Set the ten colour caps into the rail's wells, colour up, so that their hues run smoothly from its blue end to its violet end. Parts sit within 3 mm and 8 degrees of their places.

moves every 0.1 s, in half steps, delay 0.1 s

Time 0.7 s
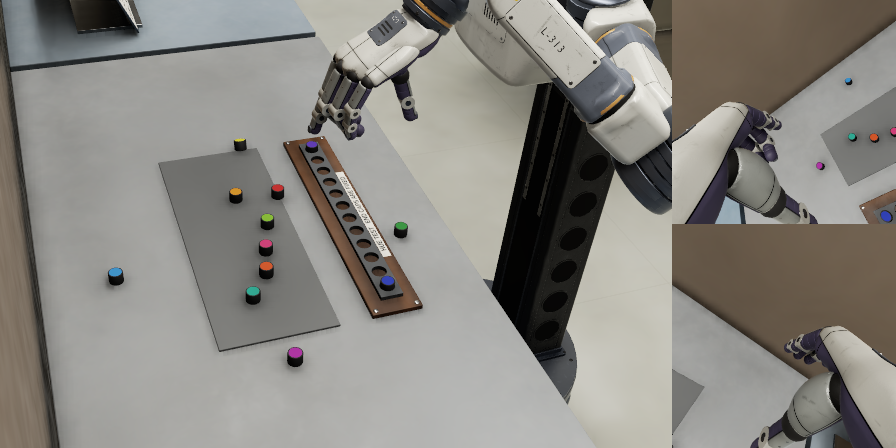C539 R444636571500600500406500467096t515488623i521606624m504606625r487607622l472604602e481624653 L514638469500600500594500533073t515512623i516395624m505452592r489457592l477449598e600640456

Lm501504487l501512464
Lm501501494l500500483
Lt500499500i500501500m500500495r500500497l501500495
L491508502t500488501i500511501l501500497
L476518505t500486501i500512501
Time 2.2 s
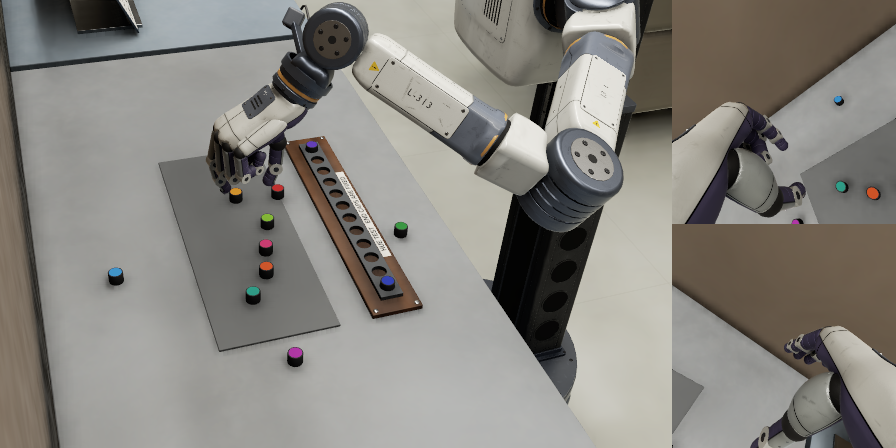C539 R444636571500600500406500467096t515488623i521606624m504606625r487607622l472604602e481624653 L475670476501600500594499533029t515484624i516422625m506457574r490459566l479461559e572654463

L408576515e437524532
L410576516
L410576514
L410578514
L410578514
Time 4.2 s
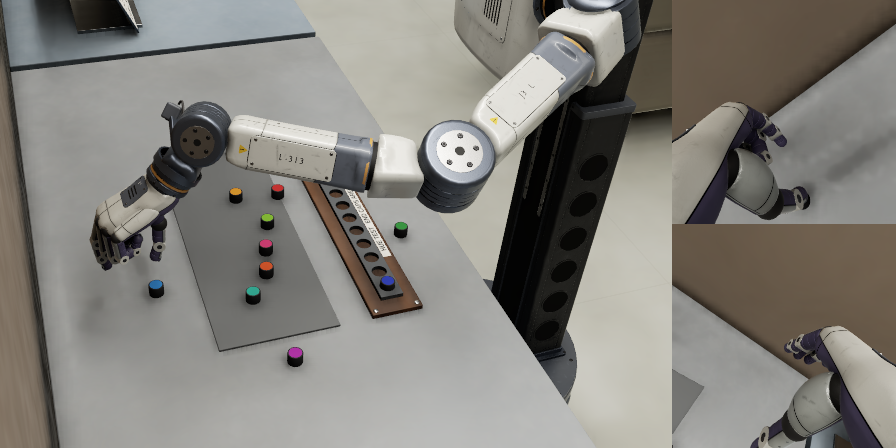C539 R444636571500600500406500467096t515488623i521606624m504606625r487607622l472604602e481624653 L442706480500600500594500533033t515486624i515420625m506457574r490460566l479461560e548665480

L536518488
L518518494
hold
hold
hold
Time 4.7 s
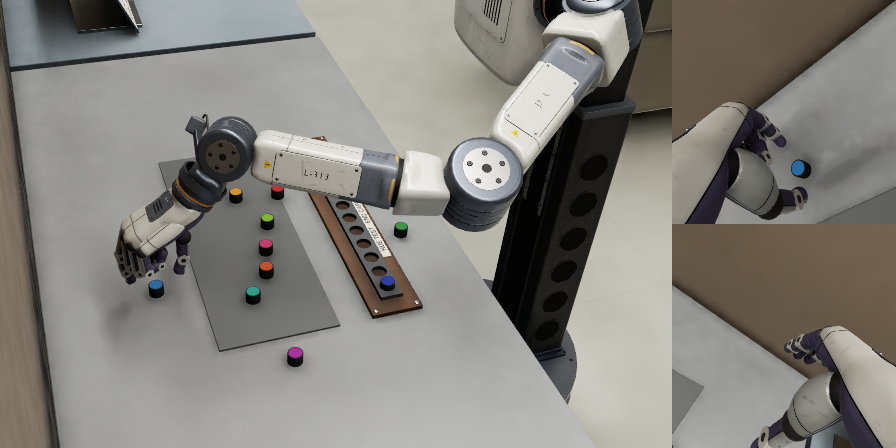C539 R444636571500600500406500467096t515488623i521606624m504606625r487607622l472604602e481624653 L447709478500600500594500533033t515486624i515420625m506457574r490460566l479461560e553667477

L500500500
hold
L500510500t500488500i500512500
L500524500
L500532500t500489500i501512500
L500526500t500490500i501512500
L500516500t500491500i500505500
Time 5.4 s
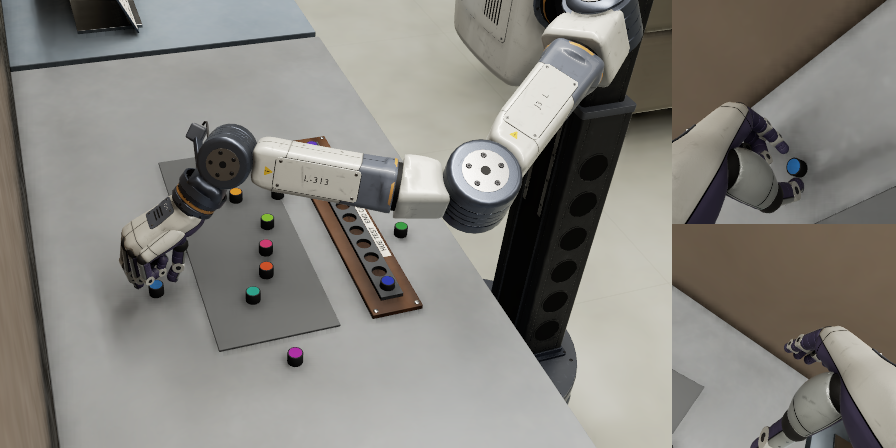C539 R444636571500600500406500467096t515488623i521606624m504606625r487607622l472604602e481624653 L447713478500600500594500533015t515474624i515432626m506457574r490460566l479461560e553669478

Lt500497500i500506500
L500502500i500503499
Lt500497499i501508498m500500498r500500499l500500499
L500498500t501492497i502510497m500500497r500500497l500500497
L502492500i501508498m500500497
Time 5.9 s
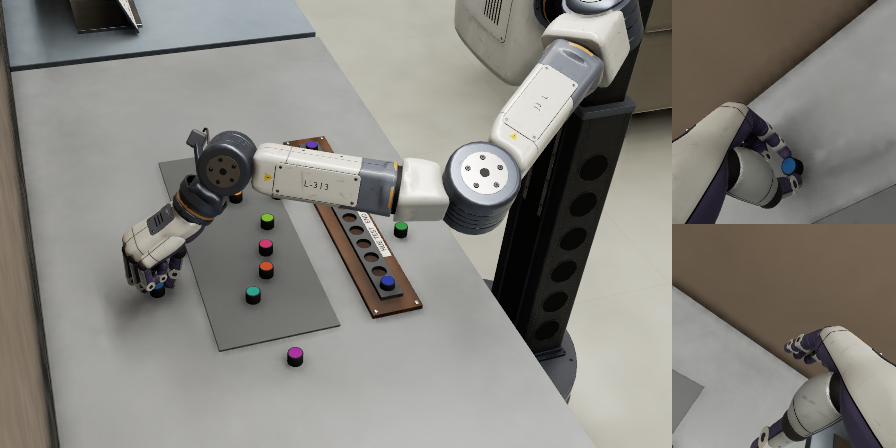C539 R444636571500600500406500467096t515488623i521606624m504606625r487607622l472604602e481624653 L447715478500600500594500533008t515471625i515439625m506456573r490460565l479461559e553669478

L514482501t501490498i501509498m500500497r500500497
L532474503t501491498m500500497r500500497l501499498
L558470507m500500497l501499498
L584470511m500500497r500500497l501499498
L599476515m500500497r500500497l500500498
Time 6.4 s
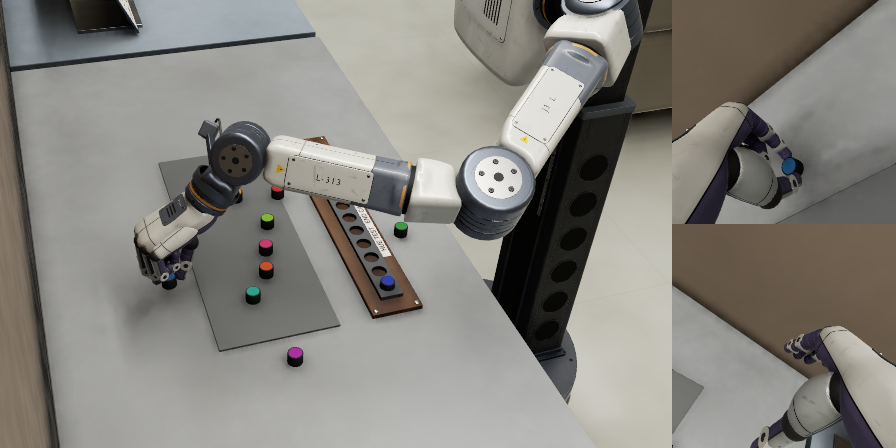C539 R444636571500600500406500467096t515488623i521606624m504606625r487607622l472604602e481624653 L455709479500600500594500533008t515470624i515439626m506456569r490460561l479460555e563668472

L607482517e593490454
L609486517m500500497r500499497l500500498e594484458
L609490517e595478463
L607494517
L609498515m500499498r500499499l500499499
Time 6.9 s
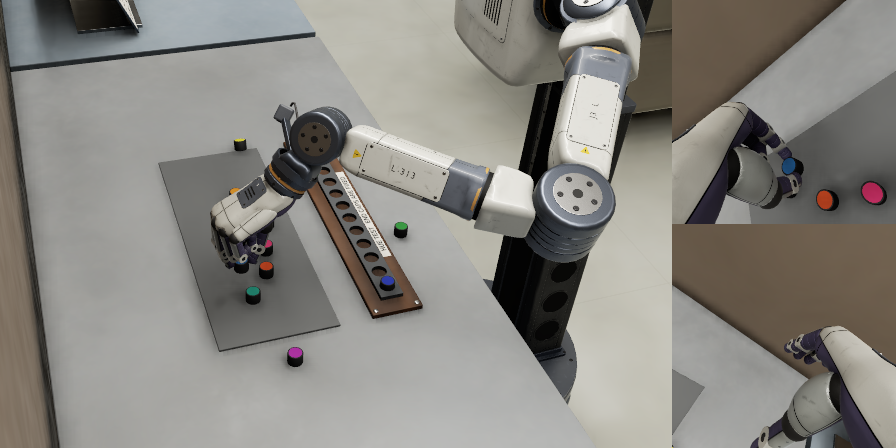C539 R444636571500600500406500467096t515488623i521606624m504606625r487607622l472604602e481624653 L482705483499600500594501533008t515470624i515439626m506456565r490459557l479459552e586665462

L609500515
L609500517
L607502517m500500499r499498499
L607506517
L601510515
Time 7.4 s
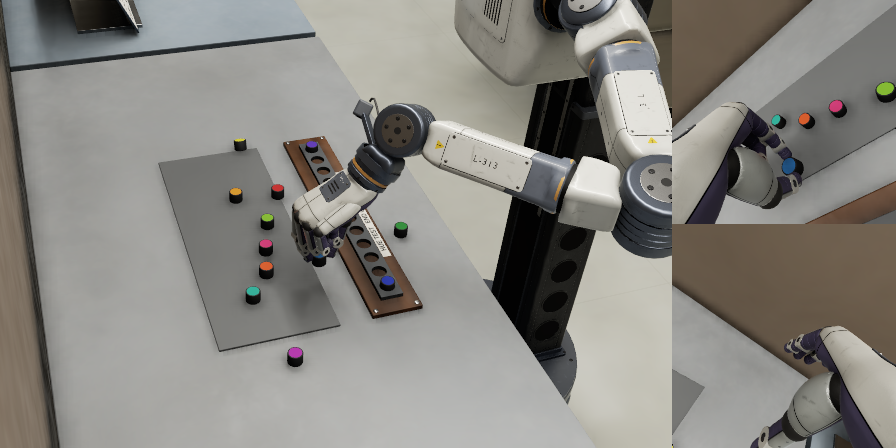C539 R444636571500600500406500467096t515488623i521606624m504606625r487607622l472604602e481624653 L509705487499600500594501533008t515470624i515439626m507455563r490458556l478458551e610654458

L585512514
L563514511
L538516505
L520514503
hold
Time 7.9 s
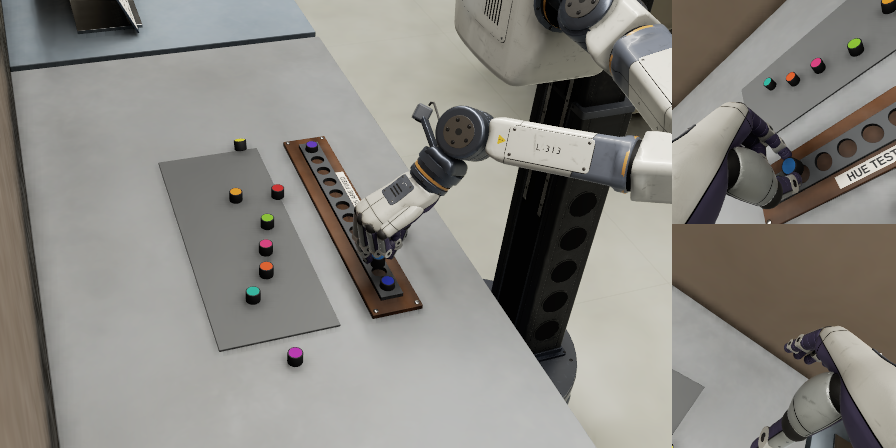C539 R444636571500600500406500467096t515488623i521606624m504606625r487607622l472604602e481624653 L526708489500600500594500533008t515470624i515439626m507455563r490457556l478458551e622643459

hold
hold
L498500500499500504500
L498502500499500506500
L498506500499500506500
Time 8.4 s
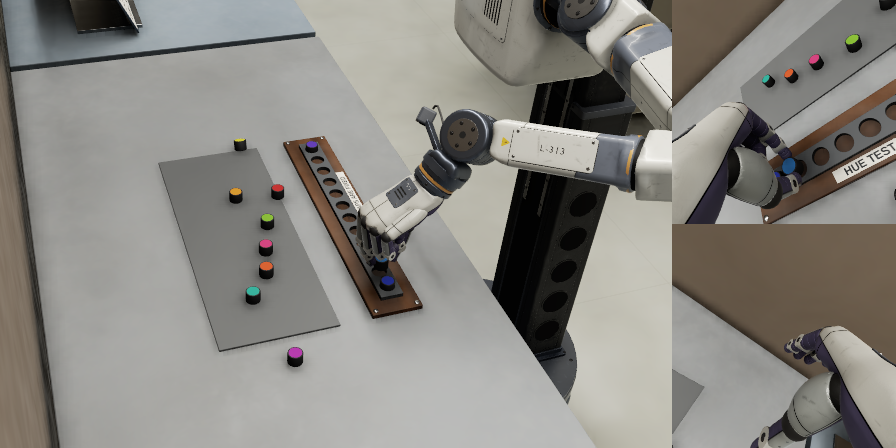C539 R444636571500600500406500467096t515488623i521606624m504606625r487607622l472604602e481624653 L526709490498600500594502533008t515470624i515439626m507455563r490457556l478458551e622643459

L499508498
L500510498
L500510500
L500512500
L500510500
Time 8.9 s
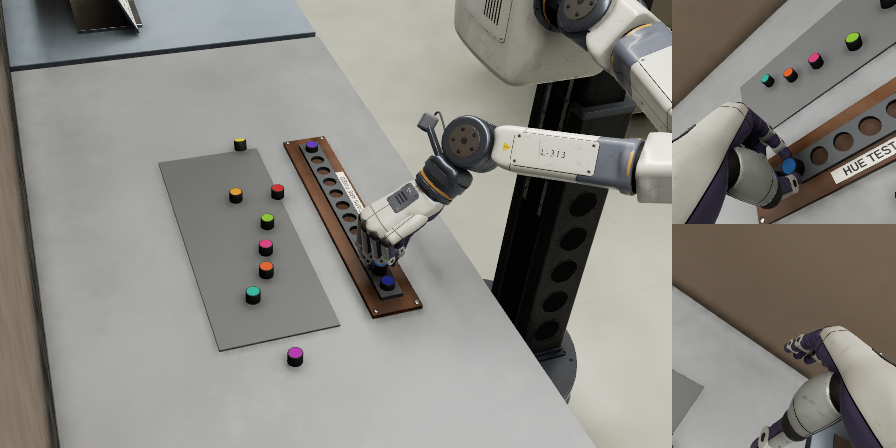C539 R444636571500600500406500467096t515488623i521606624m504606625r487607622l472604602e481624653 L526711489496600499594503533008t515470624i515439626m507455563r490457556l478458551e622644459

L500508500
hold
hold
hold
Lt500496499i501505499
Lt501500500i500501500
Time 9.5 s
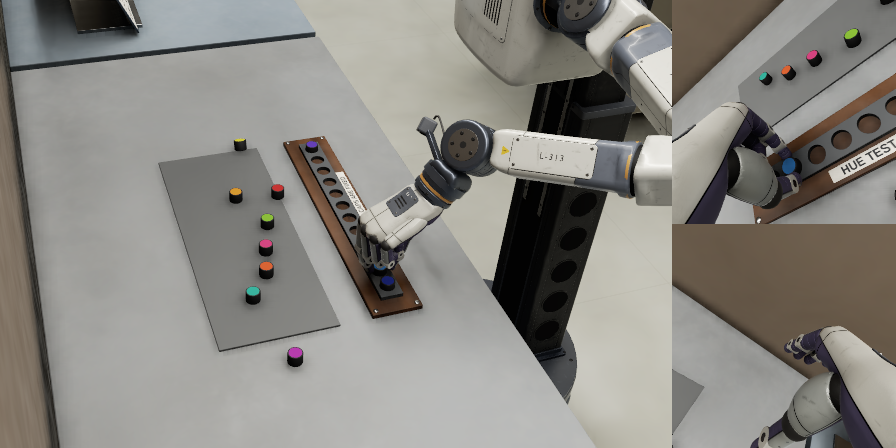C539 R444636571500600500406500467096t515488623i521606624m504606625r487607622l472604602e481624653 L526713489497600499594503533008t515470624i515439626m507455563r490457556l478458551e622644459

L500502500t500502500i500498500
L500500500t500504500i499496500
L500490500t500510500i500488499m500500502r500501502l500501502
L498474500t500516500i500482499m500503504r501503503l500502504
L492458498t500512500i500486500m500501507r500502506l500501503
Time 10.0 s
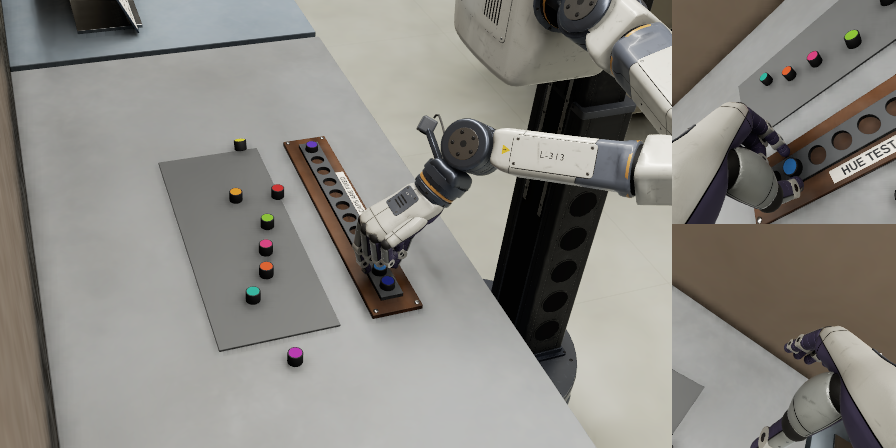C539 R444636571500600500406500467096t515488623i521606624m504606625r487607622l472604602e481624653 L526710489496600499594504533024t515480625i515427625m507456564r490459558l478459553e622643459

L483448494t500506500i500493500m500500506r500501504l501502503
L458444486500500498500m500500506l501502503
L432446476m500500505r500500502l501501503
L410458471r500500502e421552494
L401472468500500498500r500500502
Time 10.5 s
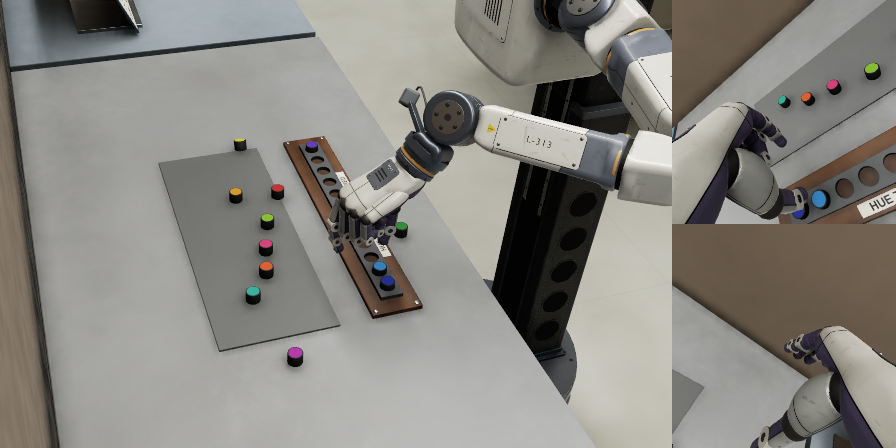C539 R444636571500600500406500467096t515488623i521606624m504606625r487607622l472604602e481624653 L514698485497600500594503533033t515486625i515420625m507457573r490460563l479461558e614649458

L399488468r500500502l500500502
L399502468500500498500r500500502
L401518467r500500502
L406532470
L428544475498500500500
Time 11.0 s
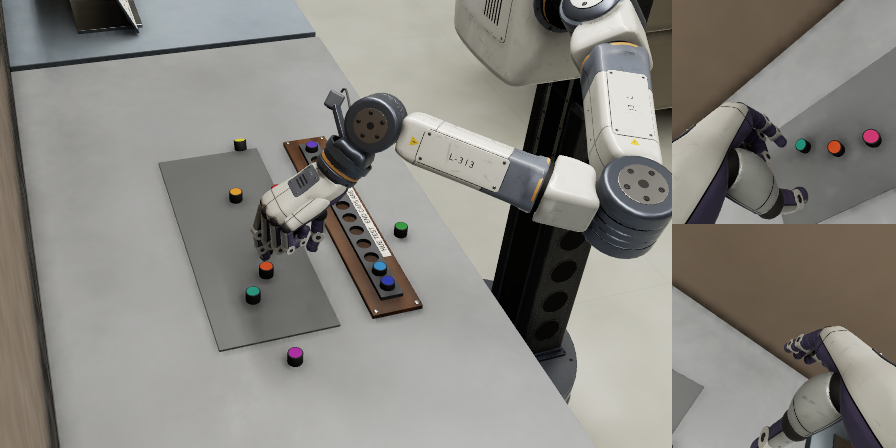C539 R444636571500600500406500467096t515488623i521606624m504606625r487607622l472604602e481624653 L489699477499600501594500533033t515486625i515420625m507457574r490460566l478461560e591661460

L449550482
L474544490
L489532495
hold
L500506500500500500500
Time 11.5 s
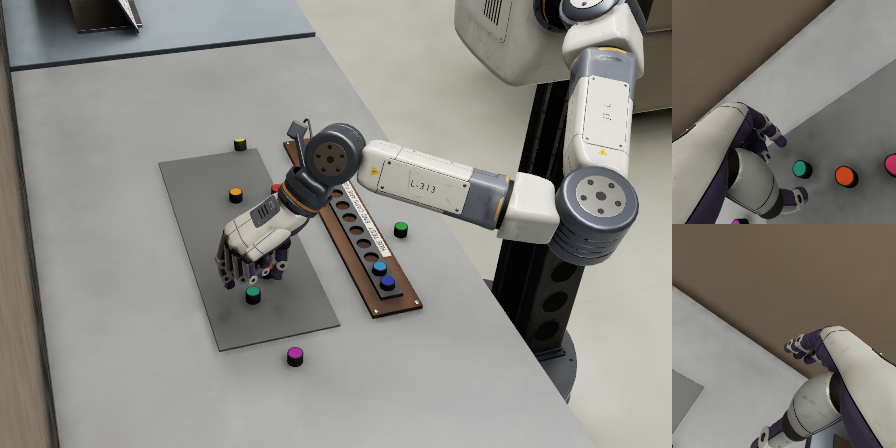C539 R444636571500600500406500467096t515488623i521606624m504606625r487607622l472604602e481624653 L481708475500600500594500533033t515486625i515420625m507457574r490460566l478461560e585666462

hold
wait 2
L500516500t500488500i500512500
L500530500
L501532502t500488500i500512500
L500520500t500489500i501511500
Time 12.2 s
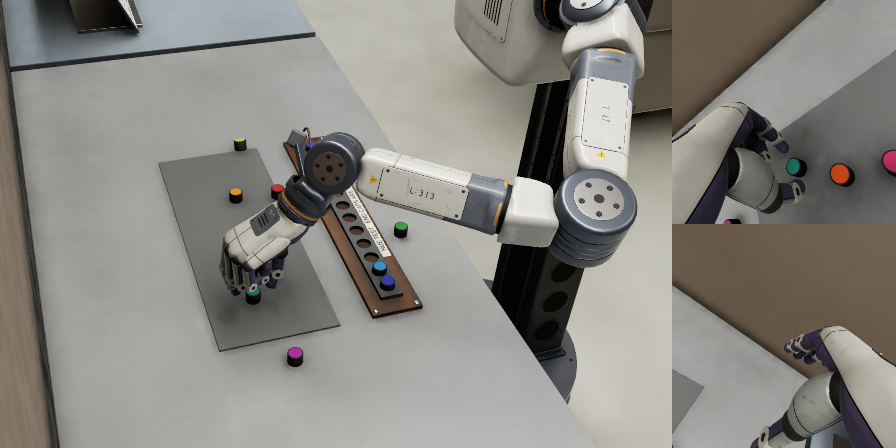C539 R444636571500600500406500467096t515488623i521606624m504606625r487607622l472604602e481624653 L481712475500600500594500533016t515475625i515432626m507457574r490460566l478461560e586668463

L500510500t500491500i500506500
Lt499496500i500506500
Lt500499499i500504499
L500500500t500495498i501508498m500500499r500500499l501499499
L502494500t501492497i502510497m500500497r500500497l501499497
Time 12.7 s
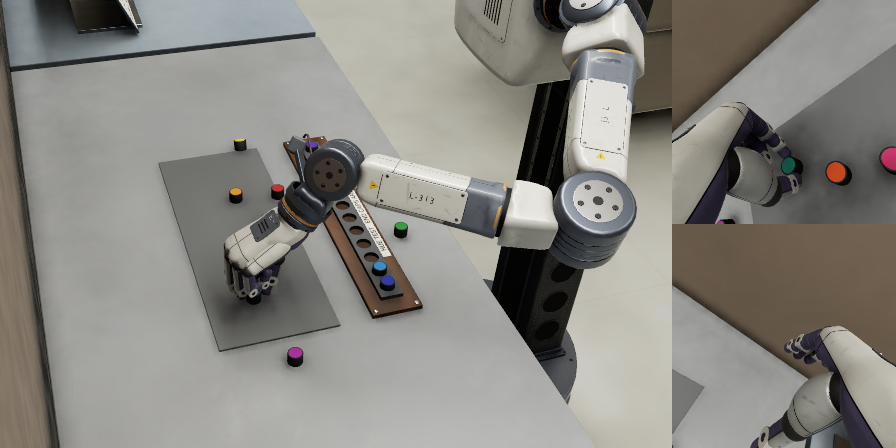C539 R444636571500600500406500467096t515488623i521606624m504606625r487607622l472604602e481624653 L481714475500600500594500533008t515471625i515438626m507457574r490460566l479461559e586668463

L505486503t501491497i501508497
L519474508t501490497i501509497m500500497r500500497l501500497
L537468519t501490498m500500497r500500497l501500498
L564466533t501491498m500500497l500500498e549468483
L584472544m500500497r500500497l500500498
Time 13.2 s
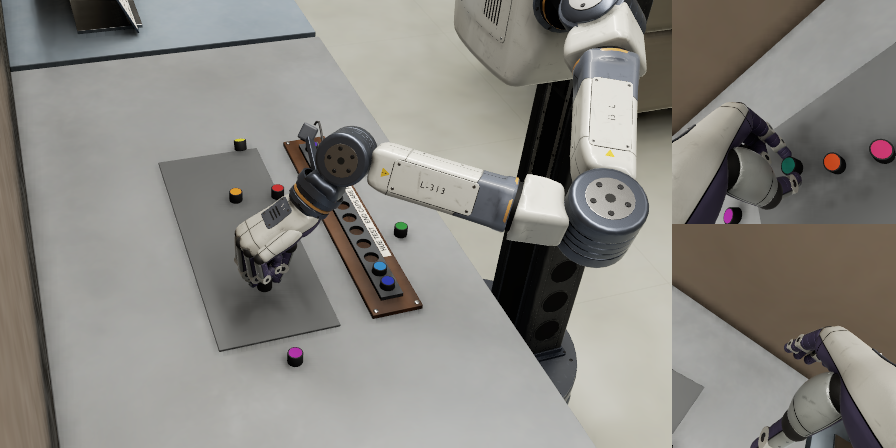C539 R444636571500600500406500467096t515488623i521606624m504606625r487607622l472604602e481624653 L488708479500600500594500533007t515470624i515439625m507456569r490460561l479461555e591665461

L597480549
L599490552m500500497r500499497l500499498
L601498552
L597504551m500500497r500499498l500499498
L584510544
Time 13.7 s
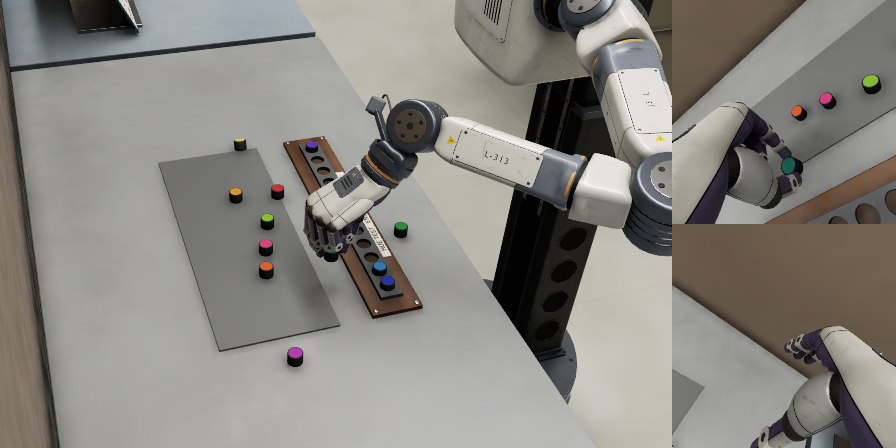C539 R444636571500600500406500467096t515488623i521606624m504606625r487607622l472604602e481624653 L513705491499600500594501533007t515470624i515439625m507456565r490459558l479459553e609655458

L569514537m500499498r500499499l500499498
L545518525
L523518514
L509512504m500499499r499499499
hold
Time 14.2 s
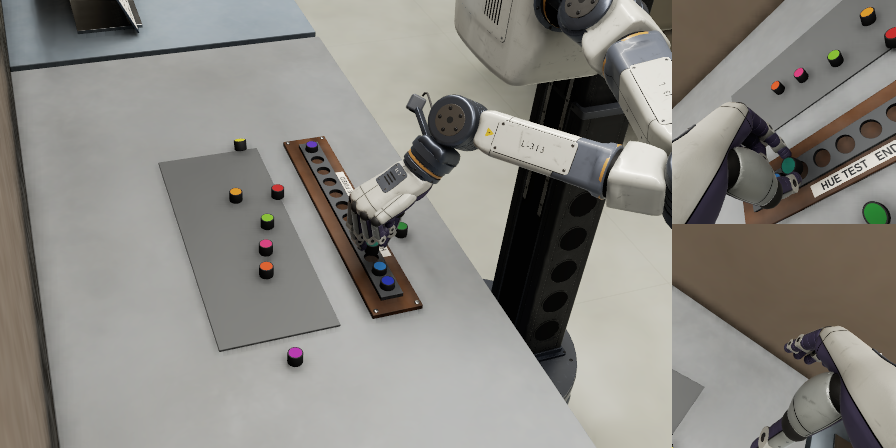C539 R444636571500600500406500467096t515488623i521606624m504606625r487607622l472604602e481624653 L523709497500600500594500533008t515470624i515439625m507455563r490458557l478459551e616651458

hold
L500500500
hold
L498504500
L498508500
L498510500
L500512502
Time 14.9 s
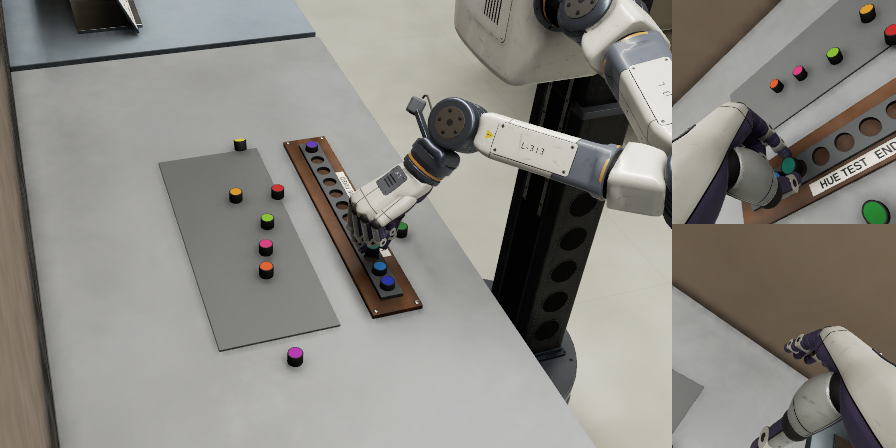C539 R444636571500600500406500467096t515488623i521606624m504606625r487607622l472604602e481624653 L523710497500600500594500533008t515470624i515439625m507454563r490457556l478458551e616651458

L500512502
L500512500
L500508500
L500504500
hold
